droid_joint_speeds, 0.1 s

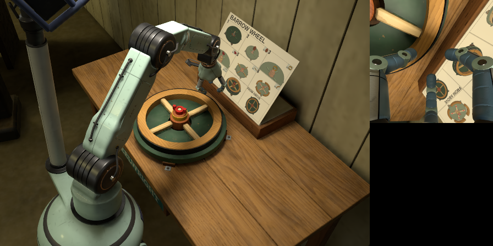R joints -23 35 85 -3 41 24, 566 243 182, 21 10 -97, 98 0 21, 50, tips 0 -34 147, 28 16 147, -28 16 146. Torso joints 292. Base. Camera -160 -685 1207, 37 58 -73, 84 -54 0

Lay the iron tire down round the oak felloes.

[0.02, -0.99, 1.35, 0.07, -0.98, -0.05, 0.65, 0.000, 0.000, 0.000, 0.000, 0.000, 0.000, 0.000, 0.000, 0.000, 0.000, 0.000, 0.000, 0.00]
